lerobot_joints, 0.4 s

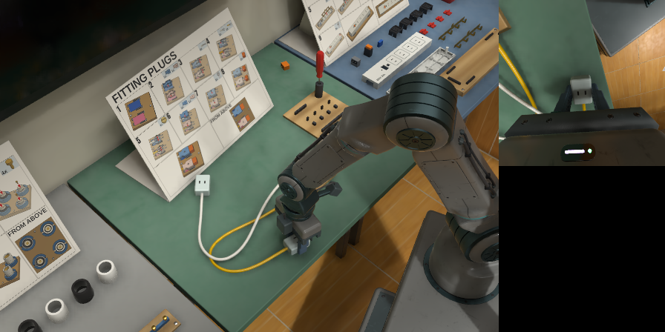R joints -39 25 -31 133 26 29 110, 413 73 779, 0 0 -100, -84 54 0, 35. Torso joints 412. Base. Camera 147 788 1932, 30 -57 -76, -90 -44 -2
{"j1.pos": -38.9, "j2.pos": 24.7, "j3.pos": -30.9, "j4.pos": 132.7, "j5.pos": 26.5, "j6.pos": 28.5, "j7.pos": 109.6, "grip.pos": 32, "t1.pos": 411.7, "forward.pos": 0.0, "left.pos": 0.0, "turn_left.pos": 0.0}

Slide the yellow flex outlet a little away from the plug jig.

{"j1.pos": -38.7, "j2.pos": 24.9, "j3.pos": -30.7, "j4.pos": 132.4, "j5.pos": 26.6, "j6.pos": 28.5, "j7.pos": 109.3, "grip.pos": 45, "t1.pos": 411.7, "forward.pos": 0.0, "left.pos": 0.0, "turn_left.pos": 0.0}
